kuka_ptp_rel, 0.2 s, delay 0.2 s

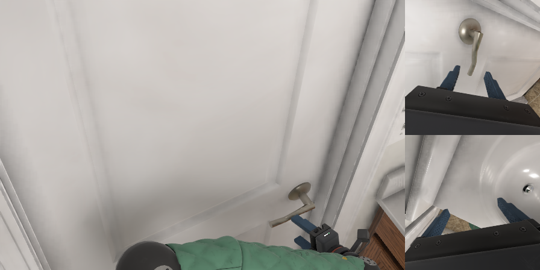R joints 116 22 -95 85 -67 97 -117, 795 13 988, 0 0 -100, 0 -100 0, 110. L joints -21 138 34 140 68 -98 35, 595 357 956, 56 72 -42, -30 -30 -91, 56. Torso joints 353. Camera -144 375 2328, 56 17 -81, 30 -95 1

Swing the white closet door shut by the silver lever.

L: PTP_REL {A1 0.17, A2 0.07, A3 0.16, A4 0.01, A5 0.28, A6 -0.04, A7 -0.08}
